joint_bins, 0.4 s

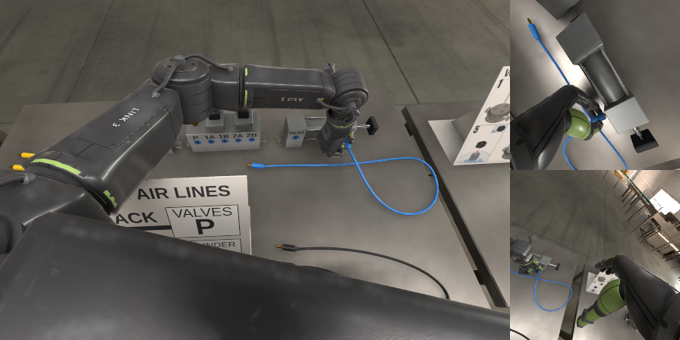R joints 152 68 -99 106 -77 101 -141, 364 -331 485, 0 0 -100, 100 0 0, 96, tips 15 -12 123, 21 106 124, 4 106 125, -13 107 122, -28 104 102. L joints 76 -2 -92 73 -104 72 7, 483 -159 55, 27 -71 -65, 24 -60 76, 9, tips 14 -34 124, 23 -58 126, 6 -59 125, -10 -43 56, -22 -41 51. Torso joints 464. Base. Head 12 62. Camera 86 10 563, 46 10 -88, 21 -98 0

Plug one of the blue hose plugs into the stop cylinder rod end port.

128 128 128 128 128 128 128 255 128 128 128 128 128 128 128 128 128 128 128 128 128 128 128 128 127 129 124 129 128 124 0 128 128 128 128 128 128 128 128 128 128 128 128 128 128 128 128 128 128 128 128 128
